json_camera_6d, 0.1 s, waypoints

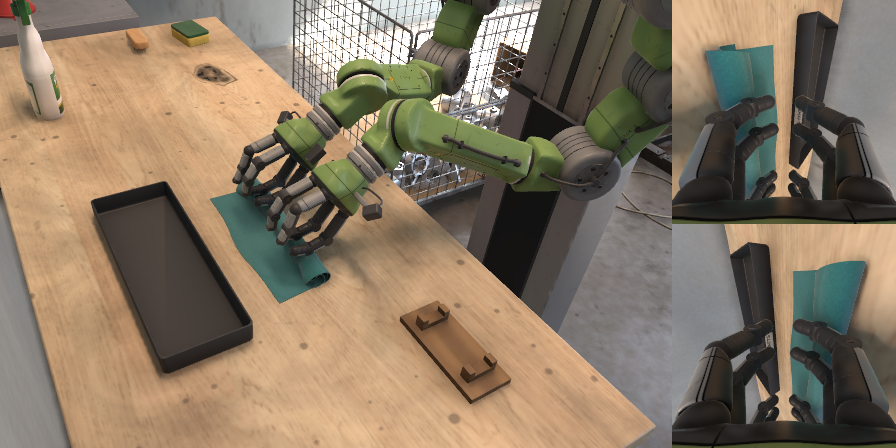R -143 -59 1003, -74 67 4, 46 46 76, 22, tips 18 -19 147, 18 18 147, -18 15 145, -18 -19 147. L -77 19 915, -74 67 4, -46 -46 -76, 21, tips 18 19 146, 18 -18 146, -18 -14 145, -18 19 146. Base. Camera 661, 6 -77 -64
{"right": {"position": [-0.143, -0.059, 1.003], "rotation": [-0.494, -0.580, 0.648, 0.458, 0.460, 0.761], "gripper": 0.022, "thumb": [0.018, -0.019, 0.147], "index": [0.018, 0.018, 0.147], "middle": [-0.018, 0.015, 0.145], "ring": [-0.018, -0.019, 0.147]}, "left": {"position": [-0.077, 0.019, 0.915], "rotation": [0.494, 0.580, -0.648, -0.458, -0.460, -0.761], "gripper": 0.021, "thumb": [0.018, 0.019, 0.146], "index": [0.018, -0.018, 0.146], "middle": [-0.018, -0.014, 0.145], "ring": [-0.018, 0.019, 0.146]}, "base": [0.000, 0.000, 0.000]}

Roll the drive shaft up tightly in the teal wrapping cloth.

{"right": {"position": [-0.206, -0.037, 0.975], "rotation": [-0.494, -0.581, 0.647, 0.407, 0.503, 0.762], "gripper": 0.023, "thumb": [0.018, -0.020, 0.146], "index": [0.018, 0.019, 0.146], "middle": [-0.018, 0.022, 0.147], "ring": [-0.018, -0.019, 0.147]}, "left": {"position": [-0.140, 0.042, 0.887], "rotation": [0.492, 0.578, -0.651, -0.406, -0.509, -0.759], "gripper": 0.023, "thumb": [0.018, 0.020, 0.146], "index": [0.018, -0.019, 0.147], "middle": [-0.018, -0.023, 0.148], "ring": [-0.018, 0.019, 0.147]}, "base": [0.000, 0.000, 0.000]}
